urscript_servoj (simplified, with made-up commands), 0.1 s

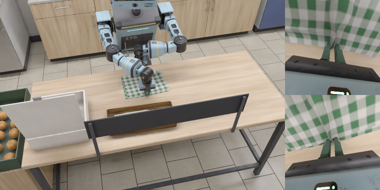R joints 116 2 -94 45 94 -88 -135, 628 -41 14, -9 1 -100, 4 100 1, 13. L joints 114 7 -93 107 79 -89 98, 394 -42 14, 7 0 -100, -3 -100 -1, 14. Torso joints 363. Base. Camera 1953 -320 1386, -69 13 -71, 22 98 -3
right: servoj([2.0307, 0.0262, -1.6337, 0.7799, 1.6403, -1.5400, -2.3533])
right: rq_move(226)
left: servoj([1.9828, 0.1271, -1.6217, 1.8666, 1.3757, -1.5576, 1.7190])
left: rq_move(222)
set_torso([0.363])
set_base([0.000, 0.000, 0.0000])

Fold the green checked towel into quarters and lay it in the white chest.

right: servoj([2.0282, 0.0310, -1.6343, 0.7910, 1.6392, -1.5368, -2.3469])
right: rq_move(240)
left: servoj([1.9786, 0.1303, -1.6266, 1.8750, 1.3689, -1.5546, 1.7253])
left: rq_move(238)
